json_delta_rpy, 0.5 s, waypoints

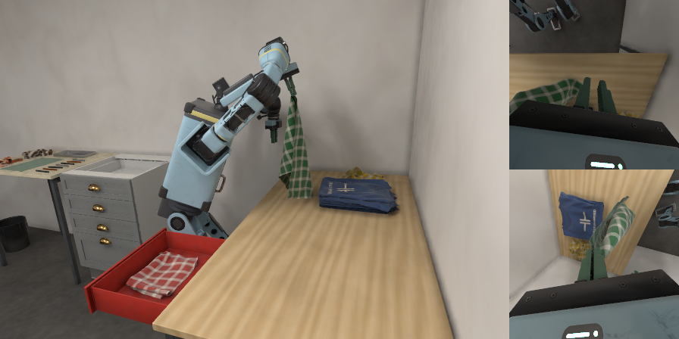R 434 -84 1362, 35 1 -94, -94 0 -35, 2. L 361 224 1084, 0 0 -100, 56 83 0, 15. Base. Camera 247 -1543 1448, 0 96 -29, 100 -1 -5

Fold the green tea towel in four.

{"right": {"position": {"x": -0.3, "y": 0.1, "z": 0.3}, "rotation": {"roll": 0.0, "pitch": 0.0, "yaw": -0.1}, "grip": 0.00}, "left": {"position": {"x": -0.2, "y": 0.0, "z": 0.2}, "rotation": {"roll": 0.0, "pitch": -0.1, "yaw": 0.6}}, "base": {"forward": 4.5, "left": 0.6, "turn_left": -17.8}}
